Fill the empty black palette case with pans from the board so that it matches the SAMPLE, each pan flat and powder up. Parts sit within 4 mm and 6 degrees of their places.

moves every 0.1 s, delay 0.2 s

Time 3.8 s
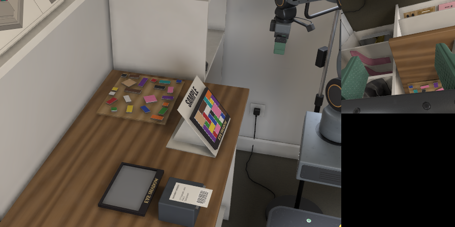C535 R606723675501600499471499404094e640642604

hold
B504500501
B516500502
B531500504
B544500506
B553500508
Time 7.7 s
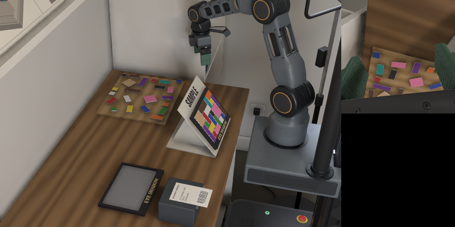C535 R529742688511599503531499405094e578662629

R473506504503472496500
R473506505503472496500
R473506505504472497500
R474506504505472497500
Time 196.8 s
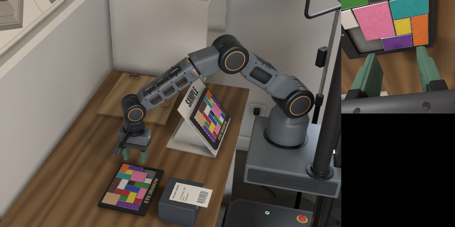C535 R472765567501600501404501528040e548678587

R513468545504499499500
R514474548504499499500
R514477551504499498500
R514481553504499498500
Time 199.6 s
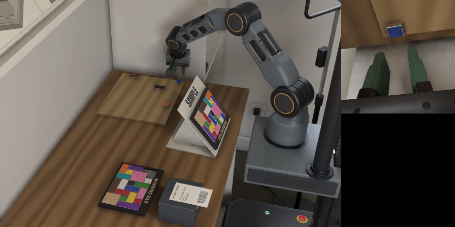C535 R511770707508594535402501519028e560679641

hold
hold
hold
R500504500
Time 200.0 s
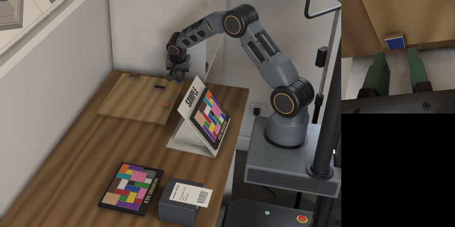C535 R511773707507593535402501519028e560680642

R500509500
R500511500
R500509500
R500506500
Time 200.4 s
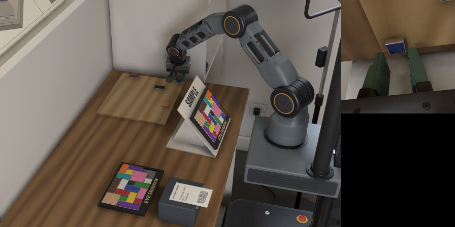C535 R511776707508593535402501519028e559681642

R500503500
R500501500
R500500500500500500472
hold
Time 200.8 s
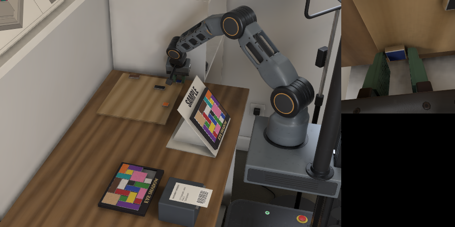C535 R511778707507593535402501519028e558682643

hold
hold
hold
hold
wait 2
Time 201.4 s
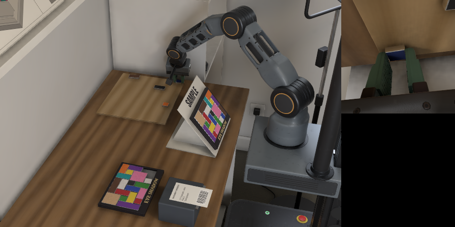C535 R511778707507593535402501519022e558682643

R500492500
R500483499500499500500
R500471498
R499462496500498500500
R498453491500495500500
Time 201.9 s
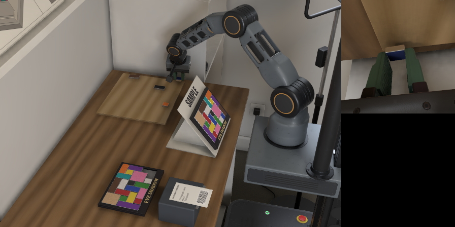C535 R511771707507593535402501518022e560678641

R497448486500492499500
R496448481500489499500
R495451476499486500500
R494453470499483500500
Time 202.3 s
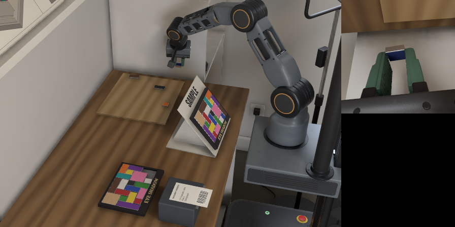C535 R509750701504593536400501507022e567669633

R493455466500481500500
R492461461500478500500
R491464458500476500500
R491468455499474500500
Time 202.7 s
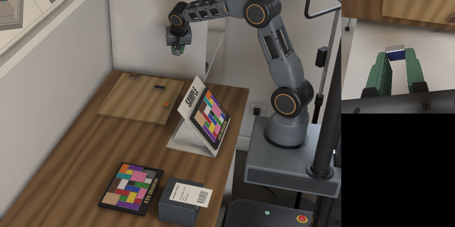C535 R506731687493593535402501478022e576660622

R490471452499473500500
R489475449500471500500
R489479448500470500500
R489484447499470500500
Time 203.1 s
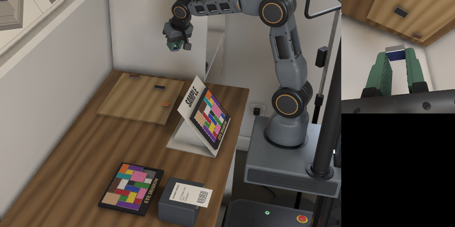C535 R502718666480594529419501442022e586656612

R489487446499470500500
R489491446499470499500
R490494446500469500500
R490497446499469500500
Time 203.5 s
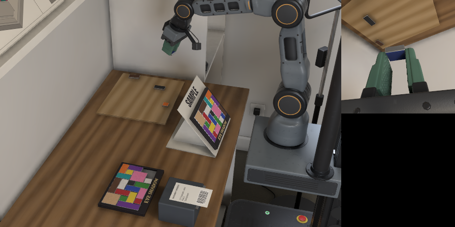C535 R498712643470594517451501413022e592654606

R490499446499470500500
R489503445499470500500
R489506444500469500500
R490509446500469500500
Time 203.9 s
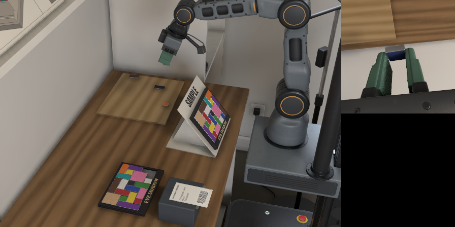C535 R494711620466594502495500400022e594654604

R490512446499469500500
R491516445499470500500
R491520446499470500500
R491524448499471500500
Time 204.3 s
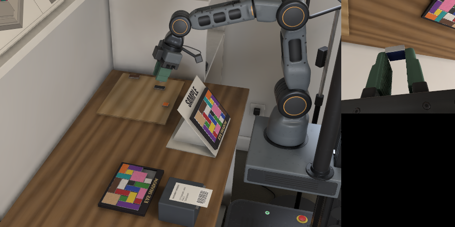C535 R490716597468594487539500408022e590654602

R491528450499472500500
R492532451500473500500
R493536455500474500500
R493540459499476500500
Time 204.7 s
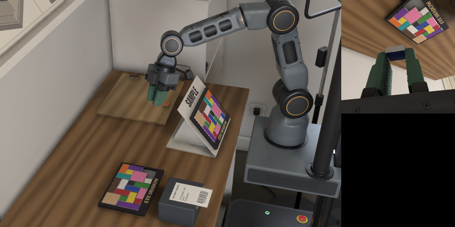C535 R487727575477594474573499432022e580657599

R493544463499480500500
R495548468500482500500
R496551473500485501500
R496552480500488501500
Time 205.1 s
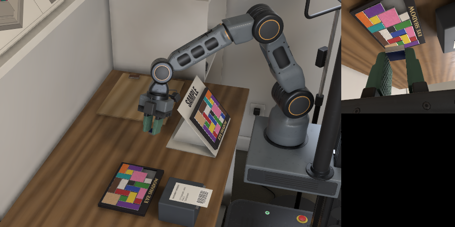C535 R485745559487594468591499459022e567663593

R497551485500492500500
R498545491500495500500
R499537495500497500500
R500527498
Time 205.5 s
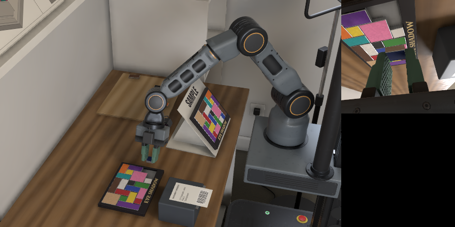C535 R484766552491594466596499471022e556671588

R500519500
R500510501
hold
R500500500
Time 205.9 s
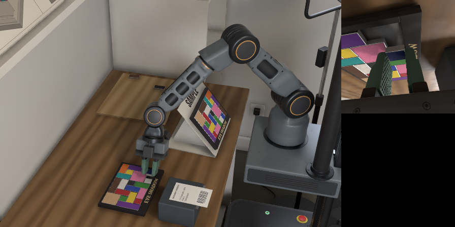C535 R484774551491594466596499473022e552674587

hold
R500500500
R500502500
R500505500
R500505500
R499504499
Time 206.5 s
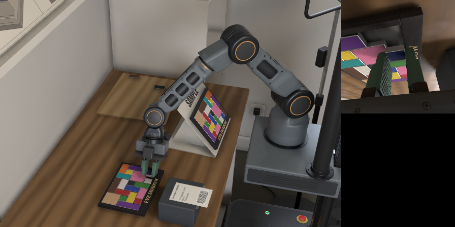C535 R484775551491594466596499472022e552675587

R499502498
R499501498
hold
R500499500500500500510
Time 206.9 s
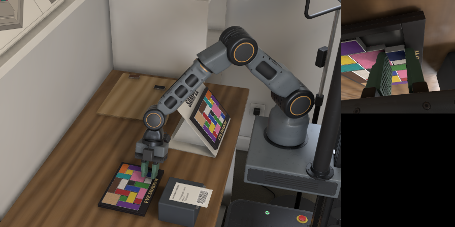C535 R483777551491594466596499472022e551676586

R500499501500500500505
hold
hold
hold
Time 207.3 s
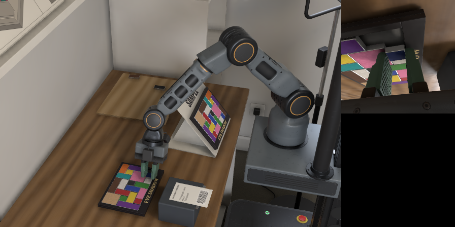C535 R483776551491594466596499472022e551675586

hold
hold
hold
R501493500
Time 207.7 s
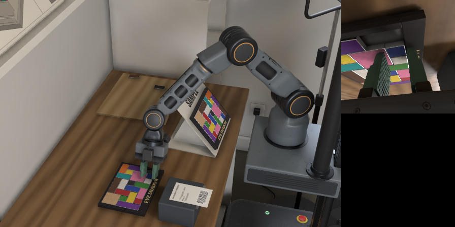C535 R483776551491594466596499472027e551675586

R500483501500500500505
R500471503500502500500
R499463507501505500500
R498456514502511499500
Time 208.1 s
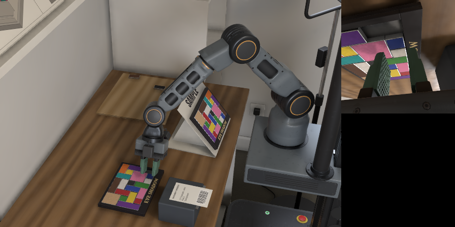C535 R483770551491594466596499471031e554672587

R497452520503517498500
R496453528504522497500
R495457533505526497500
R495464536505529496500
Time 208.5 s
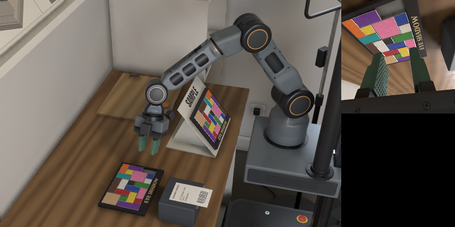C535 R482750560486595473587499450032e563665592

R495470537504530496500
R495475537504530495500
R495478537504529494500
R495482536503529494500
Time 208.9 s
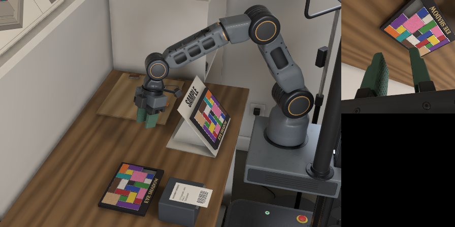C535 R480736575483598487557499418032e569662596

R496484536502529494500
R496486537502530494500
R496488536501530494500
R496489535500529494500
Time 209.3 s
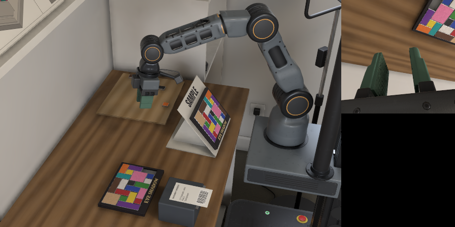C535 R478729591488599497517499401032e567662599

R497490535500529494500
R497492535499529494500
R496493535499530494500
R496494535498530494500
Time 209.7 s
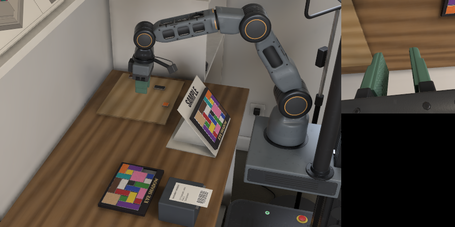C535 R476724606497600500474499404032e563665603

R496495534497529494500
R496496535496529495500
R496497535496529496500
R496498534496530496500
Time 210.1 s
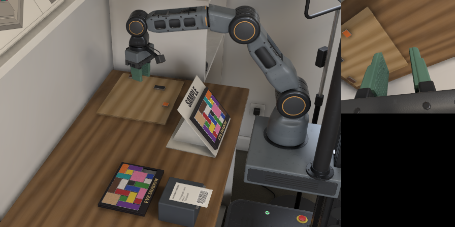C535 R475722621505600496435500424032e556669610

R495499533495529496500
R495500534495529497500
R495500534495530498500
R495501533494530499500
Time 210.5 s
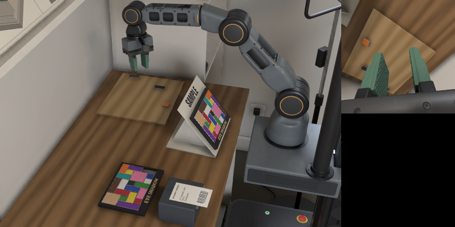C535 R473722636506599486409500459032e551675618

R494503534494529499500
R494504535494529499500
R493504534494529500500
R493505534494529502500
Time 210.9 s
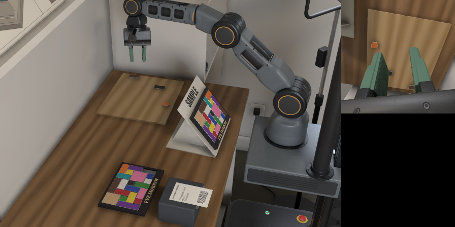C535 R470722650500597476400501503032e547683627

R493507534494529502500
R494508535494530503500
R493509535495530503500
R493509536495530504500
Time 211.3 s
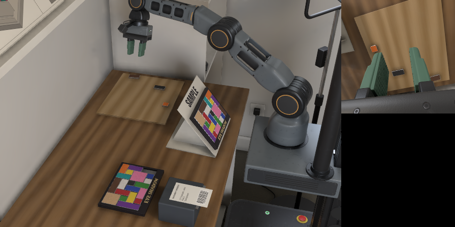C535 R467725665486595471411500545032e546690636

R492512536495529504500
R493514536496529505500
R493515536497529505500
R493517537497530506500
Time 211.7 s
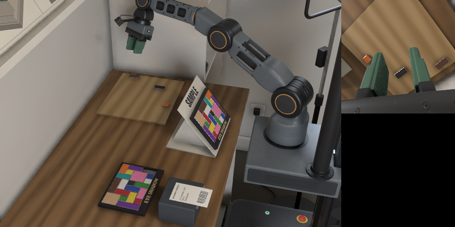C535 R464730680468591474438500579032e548694643

R492520538498530506500
R493523537498529506500
R493527538499529506500
R494534538500529506500
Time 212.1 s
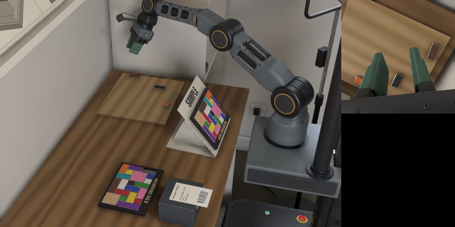C535 R461739696453587489478501597032e550696647

R494540536501528506500
R496544530501524505500
R497546524501518504500
R498542515501512502500
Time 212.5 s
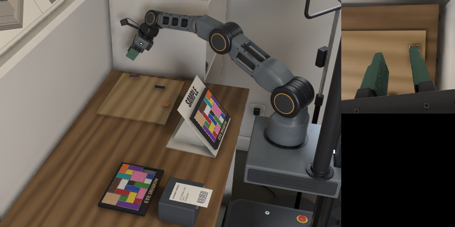C535 R459755711445583509518501598032e549702650

R498535508501507501500
R499526503501503501500
R500519501
R500509500
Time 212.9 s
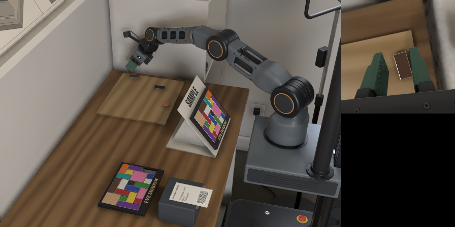C535 R458770716445582517530501595032e547709652

R500503500
hold
hold
R500504500
R500508500
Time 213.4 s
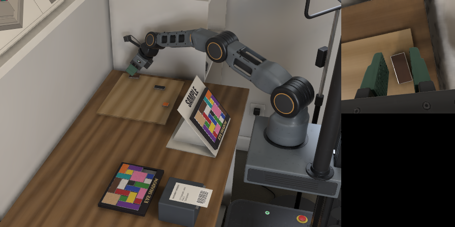C535 R458773716444581517530500595032e547710652

R500510500
R500509500
R500506498
R499504496
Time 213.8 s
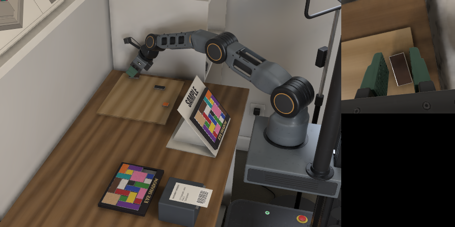C535 R458776716445581517530500595032e547712653

R498501493500498500500
R497500492500496500500
R497499492500496500500
R498500493500496500500
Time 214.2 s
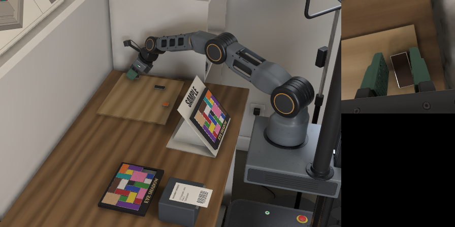C535 R458778714444581516528500596032e546711652

hold
R500500499
hold
hold
